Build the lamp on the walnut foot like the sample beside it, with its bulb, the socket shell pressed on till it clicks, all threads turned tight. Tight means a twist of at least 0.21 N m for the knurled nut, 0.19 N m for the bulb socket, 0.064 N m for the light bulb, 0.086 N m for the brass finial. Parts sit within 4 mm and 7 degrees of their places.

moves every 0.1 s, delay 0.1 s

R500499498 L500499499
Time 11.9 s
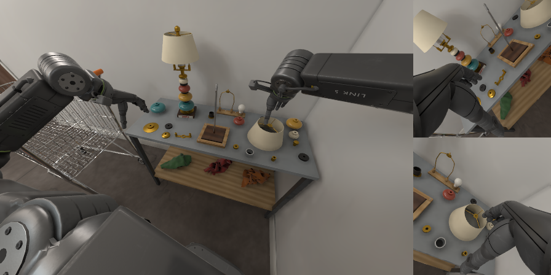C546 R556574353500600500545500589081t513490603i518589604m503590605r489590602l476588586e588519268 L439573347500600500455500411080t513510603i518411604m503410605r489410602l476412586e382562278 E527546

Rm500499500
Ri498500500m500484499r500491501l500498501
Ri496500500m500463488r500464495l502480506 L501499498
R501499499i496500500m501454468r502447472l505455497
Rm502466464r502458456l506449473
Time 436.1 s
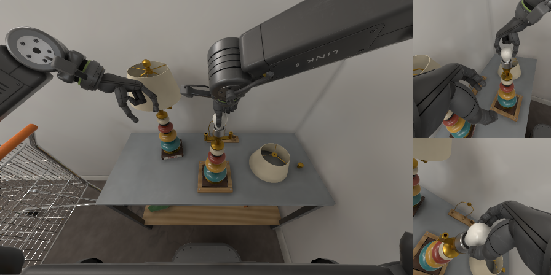C548 R511568332499600499547501588036t512514604i520563605m505563605r491534553l482533548e565492282 L459558326536588468433501426047t512491605i520431605m505431605r492466555l482468550e381550274 E500548

R500498498501545499500t501510499l500500499
R501498498500519499500t500503500i500499500m500498500l500500501
R501498499500496500500t500499500i500501500m500501500r500500501l500500501
R501498499500468500500t501498500i500501500m500501500
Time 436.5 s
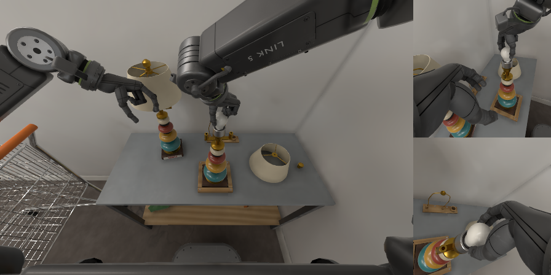C548 R511568332500600499567500574038t512513604i520563605m505564606r492534553l482533548e556491282 L459558326536588468433501426047t512491605i520431605m505431605r492466555l482468550e381550274 E500548

R501499498500447500500t501498500i500502500m500502500e549505497
R501499498500432500500t500498500i500503500m500502500
R502499498500426501500t500497500m500502500e572522500
R502499498500424501500t500499500i500503500m500503500
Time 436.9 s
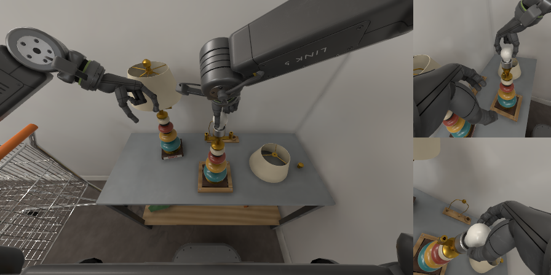C548 R511568332500600498500502600044t512510605i520567605m505567606r492534554l482533549e573494282 L459558326536588468433501426047t512491605i520431605m505431605r492466555l482468550e381550274 E500548

R502499498501426501500r500500501l500500501
R502499499501438501500
R502499500502455501500t500504500i500497500m500496500r500500502l500500501
R501499500501481501500t500506500i500495500m500494500e515514502
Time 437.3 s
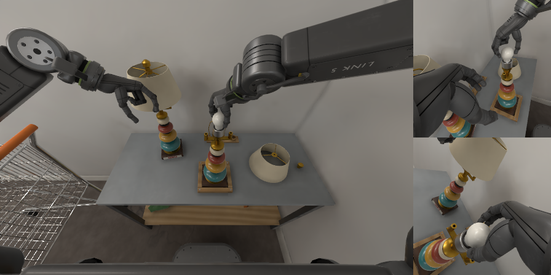C548 R511568332501600499443501582044t512511605i520567605m505568606r492534555l482533549e591505283 L459558326536588468433501426047t512491605i520431605m505431605r492466555l482468550e380550274 E500548

R500499499501505501500i500495500m500494500
R500499498500532501500t500499500i500495500m500494500
R500499498500553500500t500503500i499499500m500498499e455464492
R500499499500567500500t501509499i499497499m500497498r500500498l500500499
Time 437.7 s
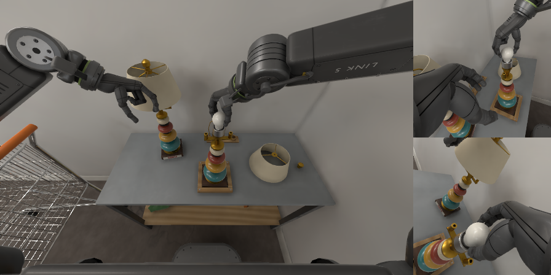C548 R511567332500600499460501592039t512512605i520564606m505563606r492534556l482533550e587501282 L459558326536588468433501426047t512491605i520431605m505431605r492466555l482468550e380550273 E500548

R501499499501575500500t502514498i499495499m500495498l501500498e427463495
R501499499501577499500m500494498r500500497
R501498499501575499500i499494499m500492498l501500498
R500498499501563499500r500500498l500500498e437492503
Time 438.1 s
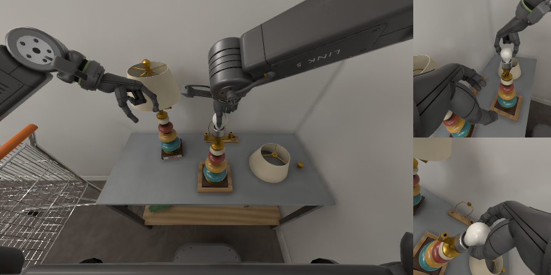C548 R511568332499600498538502593037t513514604i520564605m506563605r492534553l483533548e566491282 L459558326536588468433501426047t512491605i520431605m505431605r492466555l482468550e381550274 E500548

R500498499501545499500t501509499i499495500m500495499
R501498499501520499500t500503500i500499500m500499500r500500501l500500501
R501498499501496499500t501500500i500501500m500501500
R501498499501469500500t501499500i500502500m500501500
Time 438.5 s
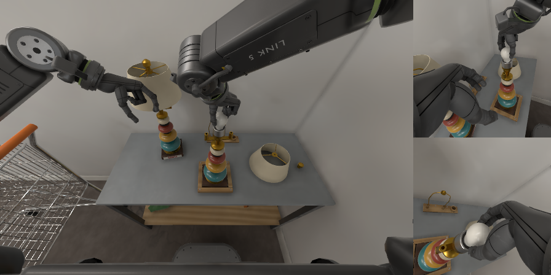C548 R511567332500600499564500577040t512513605i520565605m505565606r492534553l482533548e556490282 L459558326536588468433501426047t512491605i520431605m505431605r492466555l482468550e381550274 E500548

R501499499500447500500t501499500i500502500m500502500e549505498
R501499498500433501500t500498500i500503500m500502500
R502500498500426501500t500498500m500502500e573522500
R502499498500424501500
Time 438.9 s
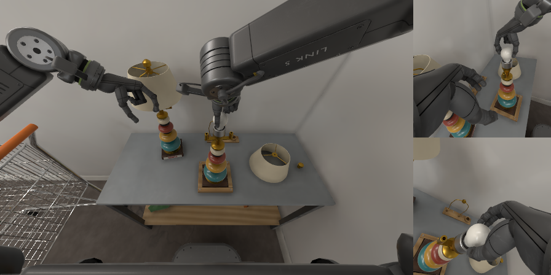C548 R511567332500600499511501599044t513511605i520567605m505567606r492534553l482533548e573493281 L459558326536588468433501426047t512491605i520431605m505431605r492466555l482468550e381550274 E500548

R502500498501425501500m500501500
R501499499501438501500r500500501l500500501
R501499500502454502500r500500502
R501499500501473501500m500501500l500500502
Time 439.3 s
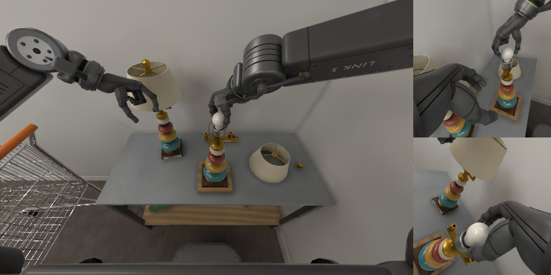C548 R511567332500600499440501580045t513510605i520568605m505568606r492534555l482533549e591505283 L459558326536588468433501426047t512491605i520431605m505431605r492466555l482468550e380550274 E500548

hold
hold
hold
hold
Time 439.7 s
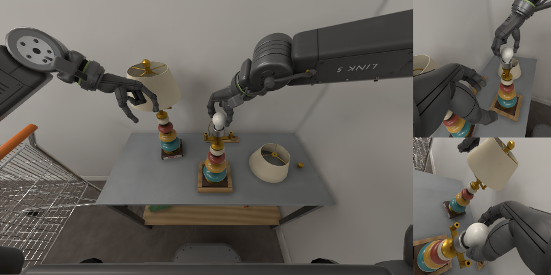C548 R511567332500600500434501575046t513510605i520568605m506568606r492534555l482533550e594508284 L459558326536588468433501426047t512491605i520431605m505431605r492466555l482468550e380550274 E500548

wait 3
R501500499
hold
hold
R501500499500508500500t500505500i500495500m500495500e494492497
R501500499500518500500
R500499498500537500500i500495500m500494500
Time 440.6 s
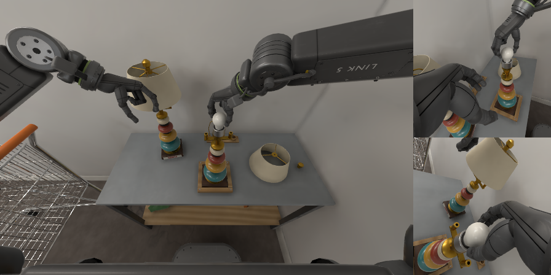C548 R511568332500600499439501579040t513512605i520565605m505565606r492534555l482533550e592506283 L459558326536588468433501426047t512491605i520431605m505431605r492466555l482468550e380550274 E500548

R500499498500555500500t500499500i499500500m500494500e454461492
R500499498501568500500t500501500i500499500m500499500
R501499499501574499500t500506499i500497499m500497498l500500499e427463495
R501498499502577499500t501511498i500494499m499494498r500500498l500500498
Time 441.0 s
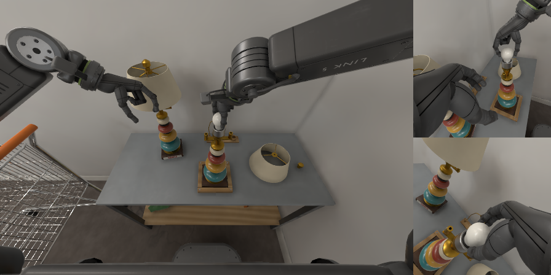C548 R511568332499600498508502600038t512513605i520563605m506564605r492534555l482533549e577495281 L459558326536588468433501426047t512491605i520431605m505431605r492466555l482468550e381550274 E500548

R501498499501575499500t501513498i499494499m499493498
R501498499502562499500t502512498r500500497l501500498
R501498499501544499500t503510499m500495499e457498503
R501498498501519499500t503503500i500499500m500498500r500500501l500500501
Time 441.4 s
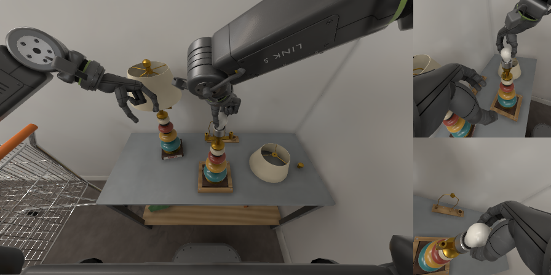C548 R511568332500600500564501577036t509514604i520562605m505563605r492534552l483533547e558491282 L459558326536588468433501426047t512491605i520431605m505431605r492466555l482468550e381550274 E500548

R502498498500496500500t502499500i500501500m500501500
R502498498500469500500t503498500i500502500m500501500
R502499499500447500500t502498500i500502500m500502500e549505498
R501499499500432500500t501498500i500503500m500503500
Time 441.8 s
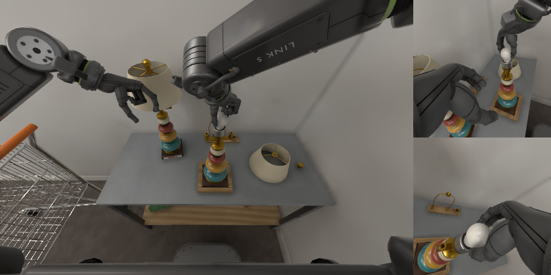C548 R511568332500600499540501592042t511511604i520565605m505565606r492534554l482533549e562491281 L459558326536588468433501426047t512491605i520431605m505431605r492466555l482468550e381550274 E500548

R501500498500426501500t500498500
R501499498500423501500e574533504
R501500498501425501500i500501500m500502500
R501499499501438501500t501501500i500501500r500500501l500500501
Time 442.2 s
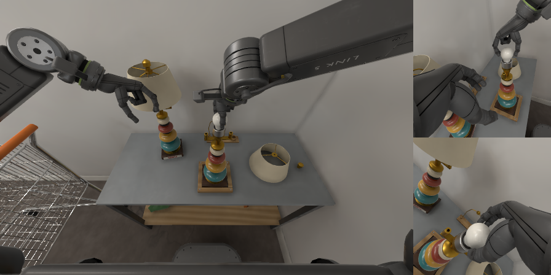C548 R511568332501600498470502595045t511509604i520567605m505568606r492534554l482533549e584499282 L459558326536588468433501426047t512491605i520431605m505431605r492466555l482468550e380550274 E500548

R501499499502454502500t501501500
R501499500501473502500
Rm500500499
Rt501500500
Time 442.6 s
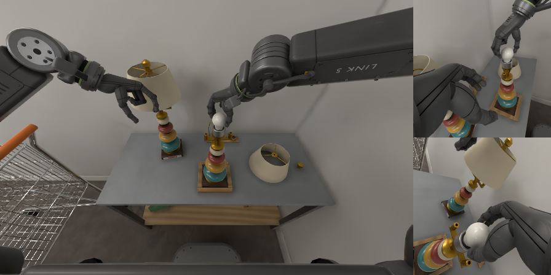C548 R511568332500600500434500575045t512510604i520568605m505569605r492534555l482533550e593508284 L459558326536588468433501426047t512491605i520431605m505431605r492466555l482468550e380550273 E500548

Ri499501500
hold
R501499499500500500500
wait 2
R501500498500508500500t500503500i500497500m500498500
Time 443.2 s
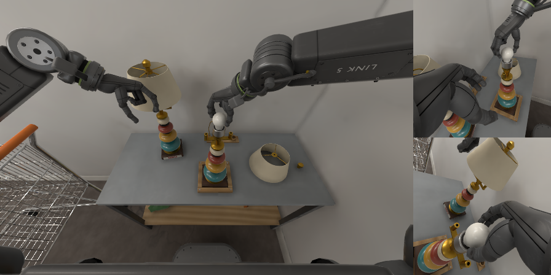C548 R511568332500600499434500575046t513510604i520568605m505569605r492534555l482533550e594508284 L459558326536588468433501426047t512491605i520431605m505431605r492466555l482468550e380550274 E500548

R501500498500518500500t500505500i500495500m500496500e486483494
R500500498500538499500t500505500m500495500
R500499498500555499500t500501500i500495500m500496500
R500499499500568499500t500499500i500501500m500496500
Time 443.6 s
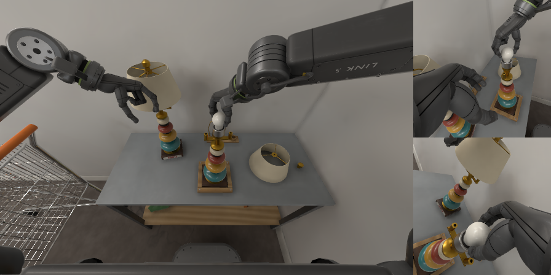C548 R511568332500600498469502595039t512513604i520564605m505565605r492534555l482533550e586500282 L459558326536588468433501426047t512491605i520431605m505431605r492466555l482468550e380550274 E500548

R500498500501574499500t501504500i500499500m500499500e428465495
R501498500502577499500t501509499i500497499m500497499r500500499l500500499
R502499499502575499500t502514498i500494499m500496499r500500497l501500498
R501499499502562499500m500496499
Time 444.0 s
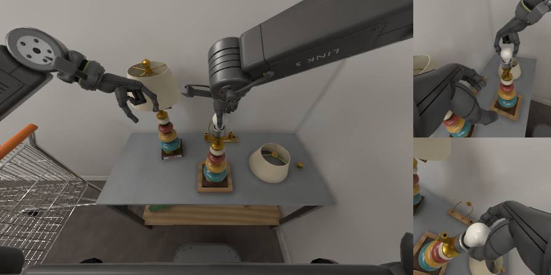C548 R511568332499600499547501588037t509514604i521563605m505564605r492534553l482533548e565491281 L459558326536588468433501426047t512491605i520431605m505431605r492466555l482468550e381550274 E500548

R500499499501545499500t503510499i499496500r500500499e456498503
R500498499500519499500t503502500i499499500m500499500r500500501l500500501
R500498499500496500500t504498501i499501500m500501500
R501498499500468500500t504498501i500502500m500502500r500500501
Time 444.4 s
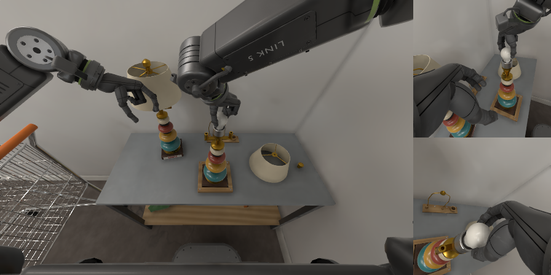C548 R511568332500600500567500575039t508513604i520564605m505564605r492534553l482533549e556490281 L459558326536588468433501426047t512491605i520431605m505431605r492466555l482468550e381550274 E500548

R501499499500447501500t502498500i500502500m500502500r500500501e550505498
R502499498500433500500t501498500i500503500m500502500
R502500498500426500500i500502500e572522501
R501500498500423501500
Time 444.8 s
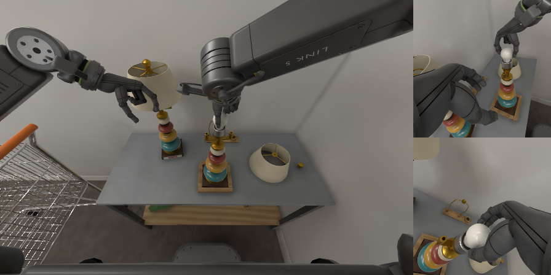C548 R511568332500600499511501599044t510510605i520567605m505567605r492534554l482533549e573493281 L459558326536588468433501426047t512491605i520431605m505431605r492466555l482468550e381550274 E500548

R501500498500425501500i500501500m500501500
R501499499501438501500t501500500m500501500r500500501l500500501e554540508
R502498500502454502500t502500500m500501500
R501499500501473502500
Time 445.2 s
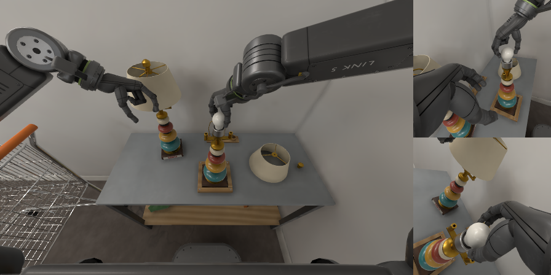C548 R511568332501600499443501582045t511510605i520568605m506568605r492533555l482533550e590504283 L459558326536588468433501426047t512491605i520431605m505431605r492466555l482468550e380550274 E500548

hold
R500500499500495501500
hold
R501499499
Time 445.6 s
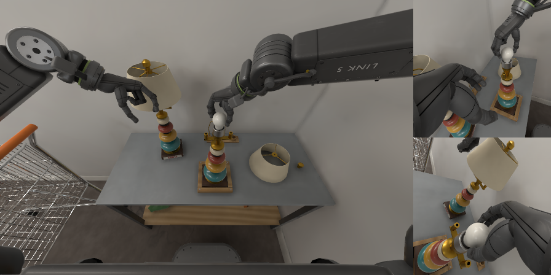C548 R511568332500600500434500575045t512510605i520568605m506568605r492534555l482533550e594508284 L459558326536588468433501426047t512491605i520431605m505431605r492466555l482468550e380550274 E500548

hold
hold
R501484498
R501470501t500503500i500497500m500497500
R504467514500502500500t500505500i500495500m500495500e497494497
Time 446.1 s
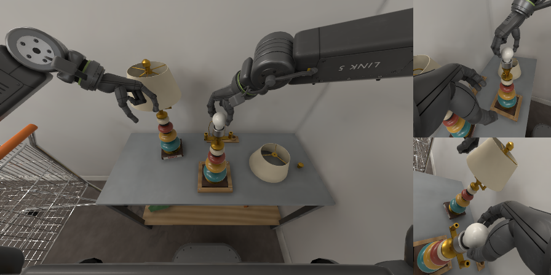C548 R511564332500600500434500575044t512510605i520567605m506567605r492534555l482533550e594507283 L459558326536588468433501426047t512491605i520431605m505431605r492466555l482468550e380550274 E500548

R508477529500504500500
R511498545500506499500i500499500m500499500
R513517555500507499500t501507499i499497500m500497500r499500499l500500499
R514532559500508500500t500501500i500499500m500499500r499500500l500499500
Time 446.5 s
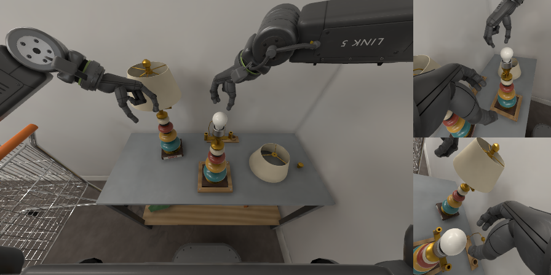C548 R514562346500600499438501579032t513517604i520562605m505562605r492534555l482533549e592508286 L459558326536588468433501426047t512491605i520431605m505431605r492466555l482468550e380550274 E500548

R515539559501508500500l500500501e485523528
R515544556501508500500t500498500i500501500m500501500l500500501e484524527
R514546554502508500500
R513550552502507500500
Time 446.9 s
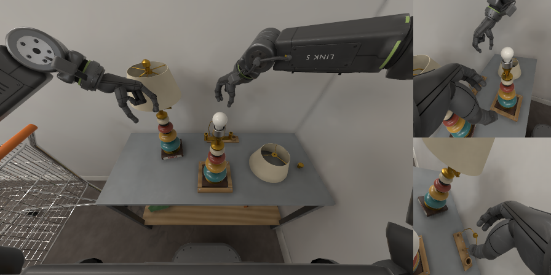C548 R518575364500600499445501584035t513516604i520563605m505563605r491533555l482533550e587516294 L459558326536588468433501426047t512491605i520431605m505431605r492466555l482468550e380550273 E500548

R513553550502507500500
R512557547501507500500
R511559543501506500500
R510560539501506499500e480549524
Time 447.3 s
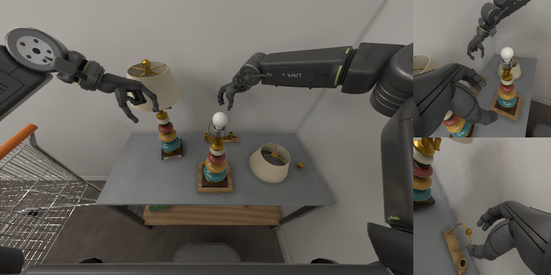C548 R521590377500600499451501587035t513515604i520563605m505563605r491533555l482533550e581527303 L459558326536588468433501426047t512491605i520431605m505431605r492466555l482468550e380550273 E500548

R509558535501505500500
R508550529501504500500
R507539522501503500500
R504524513
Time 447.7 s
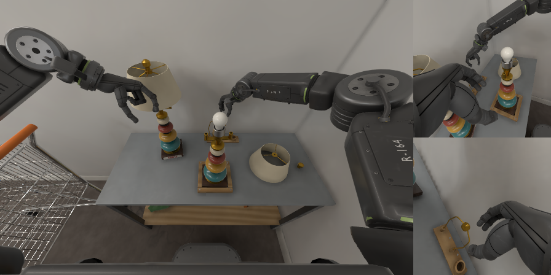C548 R524606387500600499455501589035t513515604i520563605m505563605r491533555l482533550e576541308 L459558326536588468433501426047t512491605i520431605m505431605r492466555l482468550e380550273 E500548

hold
hold
hold
hold
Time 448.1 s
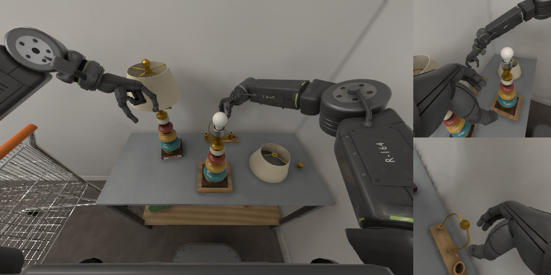C548 R524609389500600499455501590035t513515604i520563605m505563605r491533555l482533550e575543309 L459558326536588468433501426047t512491605i520431605m505431605r492466555l482468550e380550273 E500548

hold
R491507506501500500500
R481515512
R476523515
R479527513
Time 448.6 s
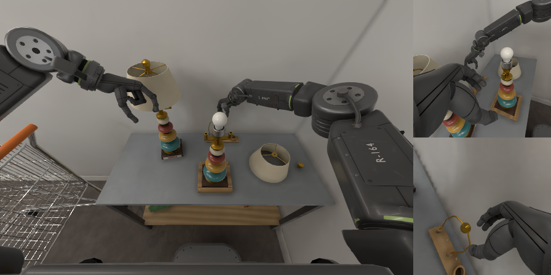C548 R519614393500600500455500589035t513515604i520563605m505563605r491533555l482533550e569548311 L459558326536588468433501426047t512491605i520431605m505431605r492466555l482468550e380550273 E500548

R486527508
R493525503
R498517500
hold
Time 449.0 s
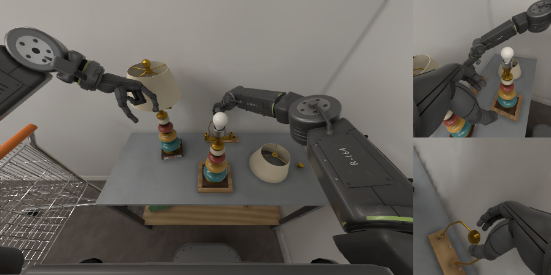C548 R516622395500600500455500589035t513515604i520563605m505563605r491533555l482533550e562555312 L459558326536588468433501426047t512491605i520431605m505431605r492466555l482468550e380550273 E500548

R501503499
Rt500503500i500498500m500497500
Rt500505500i500495500m500495500
Rm500495500
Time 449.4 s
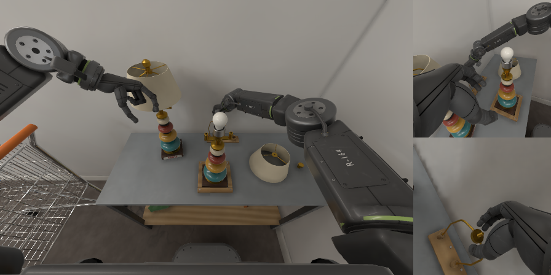C548 R516622395500600500455500590030t513518604i520561605m505560605r491533555l482533550e562556312 L459558326536588468433501426047t512491605i520431605m505431605r492466555l482468550e380550273 E500548

Rt500504500i500495500m500495500
Rt500504500i500495500m500495500
Rt500504500i500495500m500495500
Rt500504500i500495500m500495500
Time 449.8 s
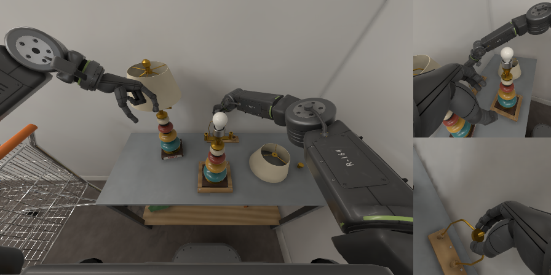C548 R516622395500600500455500590020t513522605i520555605m505555605r491533555l482533550e562556312 L459558326536588468433501426047t512491605i520431605m505431605r492466555l482468550e380550273 E500548

Rt500502500i500499500m500499500
Rt501508498i500497499m500497499r500500499l500500499
Rt501514496i499495498m499495497r500500497l501500498
R501497498t501515496i499493498m499494497
R501487498t501515496i499492498m500492497l501500498
R501476498r500500498l501500498
R501469498r500500498
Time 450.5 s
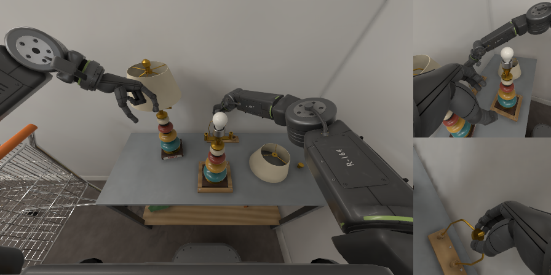C548 R516620395501600500455500590017t513524604i520554605m506553605r491533552l482533547e563554312 L459558326536588468433501426047t512491605i520431605m505431605r492466555l482468550e380550273 E500548

R501469498r500500498l500500498
R501478498
Rm499493497r500500498l500500498
hold
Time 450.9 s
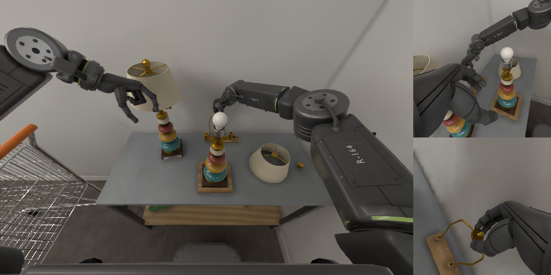C548 R516612395500600500455500590017t513523604i520554606m506553605r492533550l482533546e564549312 L459558326536588468433501426047t512491605i520431605m505431605r492466555l482468550e380550273 E500548

R501497498
R501498498
Ri498492497r500501499l500501499
hold
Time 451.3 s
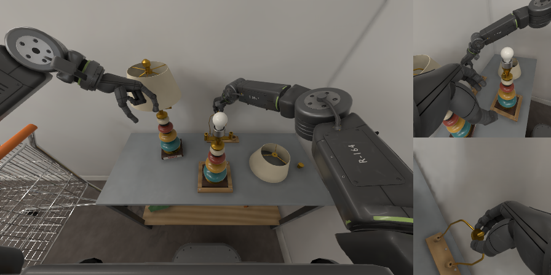C548 R516612395500600500455500590017t513523604i520553605m505553605r492533549l482533544e564549312 L459558326536588468433501426047t512491605i520431605m505431605r492466555l482468550e380550273 E500548

hold
R501498498 L501498499
R501493498i499492498r500501499l500501499e498494500 L501493499e501492501
R501486498e498487500 L501486499e501484501
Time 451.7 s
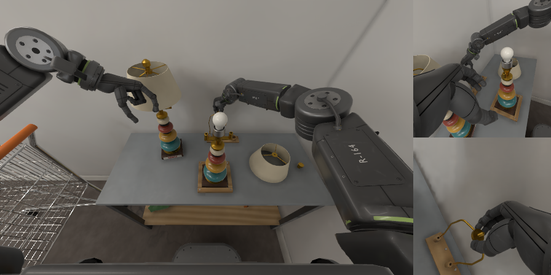C548 R516612395500600500455500590017t513523604i520554605m505553605r492534548l482534543e564549311 L459558326536588468433501426047t512491605i520431605m505431605r492466555l482468550e381550273 E500548

R501477498e497478500 L501477498e500476501
R501470498e498473500 L501470498e501471502
R501463498t501515495r500501500e499469500 L501464498e502468503
R501463498e499468500 L501463499e502467503
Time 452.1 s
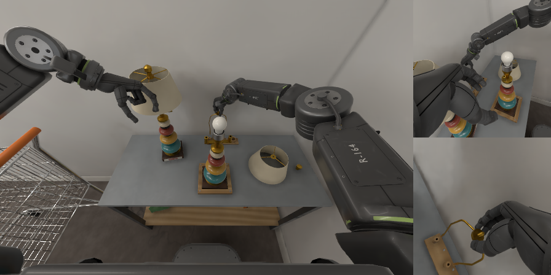C548 R516611395500600500455500590017t513523604i520554605m505553605r492535547l482535543e564547311 L459557326536588468433501426047t512491605i520431605m505431605r492466555l482468550e380548273 E500548

R501464498e499469500 L502464499e502468503
R501467498e498471500 L502467499e501469503
R501469498e498472500 L501469499e501470502
R501470498e498473500 L501470498e501471502
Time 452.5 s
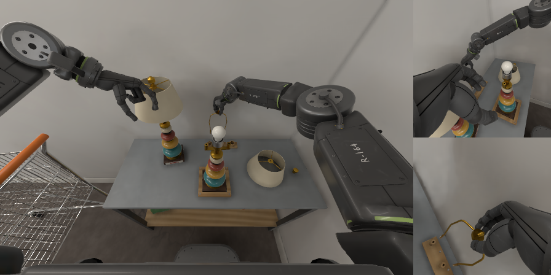C548 R516610395500600500455500590017t513524604i520554605m505553605r492536547l482535543e565546311 L459556326536588468433501426047t512491605i520431605m505431605r492466555l482468550e381548273 E500548

R501471498e498474500 L501471498e500473501
R501471498e498474500 L501471498e501472502
R501471498e498474500 L501472499e501472502
R501471499e498474500 L501472499e501472502
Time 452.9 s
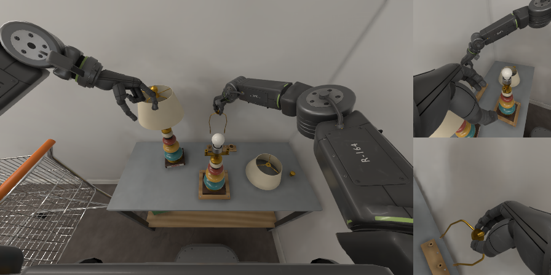C548 R516610395500600500455500590017t513524604i520554605m505553605r492536547l482535543e565548311 L459556326536588468433501426047t512491605i520431605m505431605r492466555l482468550e381549273 E500548

R501471499e498474501 L501472499e501471501
R501474498e497475501 L501474498e500471500
R501480498e497481501 L501480498e500477499
hold
